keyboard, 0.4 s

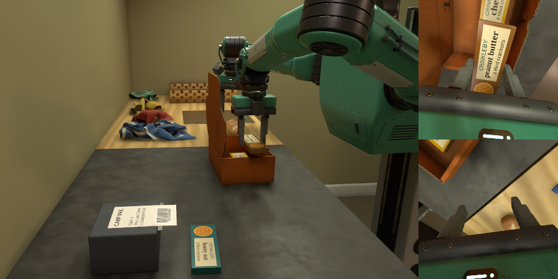R 83 242 1182, 0 100 0, -88 1 47, 76. L 117 270 917, 0 100 -2, 99 0 16, 49. Base. Camera 382, 0 28 96, 100 0 0

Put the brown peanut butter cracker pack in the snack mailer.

R> w1 L> a15 f23 w62 x1
